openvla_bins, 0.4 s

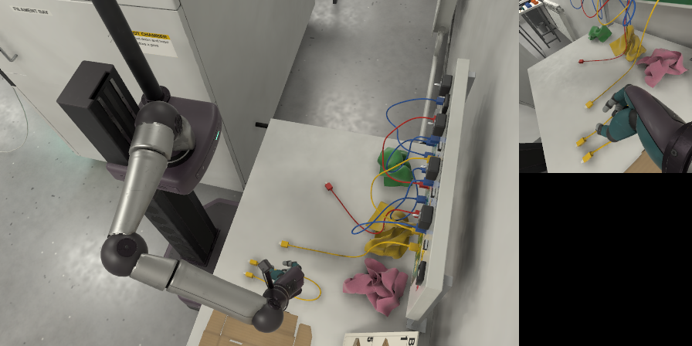R 55 262 1221, -32 -12 94, 93 -23 28, 14, tips 15 27 125, 15 67 125, 7 43 74, -10 40 66, -21 39 60. Base. Camera 1276, -14 -50 -85

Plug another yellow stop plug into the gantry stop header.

116 129 147 134 107 45 37 128 128 128 128 128 128 128 128 128 128 128 128 128 128 128 128 128 128
